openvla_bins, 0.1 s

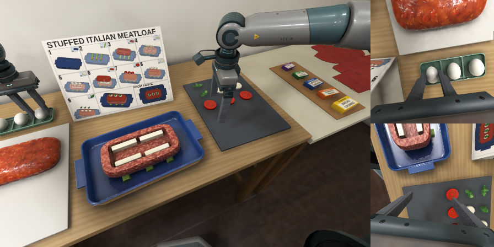R 117 -66 641, 0 65 76, -8 -76 64, 128. L -586 -45 708, 0 65 76, -93 28 -24, 40. Base. Head -9 49. Camera 545, 0 -65 -76

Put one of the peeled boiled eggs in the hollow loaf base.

128 128 128 128 128 128 255 128 124 123 128 128 128 75 128 128 128 128 128
